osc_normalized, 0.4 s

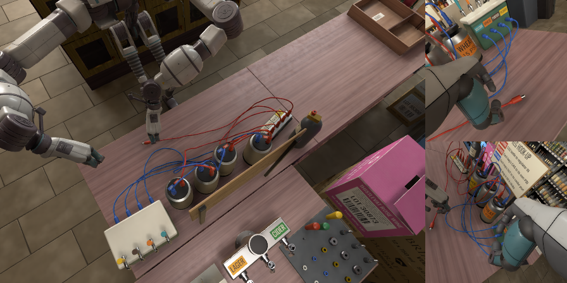R 738 -554 328, 0 0 -100, 74 68 0, 11, tips 24 36 133, 26 80 135, 9 55 93. L 649 -289 74, -5 -13 -99, -92 38 0, 11, tips 24 -36 133, 26 -80 135, 9 -55 93. Base. Camera 1219 -384 1184, -31 27 -91, 58 81 4

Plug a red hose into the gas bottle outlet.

[0.000, 0.000, 0.000, 0.000, 0.000, 0.000, 0.82, 0.000, 0.000, 0.000, 0.000, 0.000, 0.000, 0.000, 0.000, 0.000, 0.001, -0.015, -0.051, 0.000, 0.000, 0.000, 0.82, 0.000, 0.000, 0.000, 0.000, 0.000, 0.000, 0.000, 0.000, 0.000, 0.000, 0.000, 0.000]
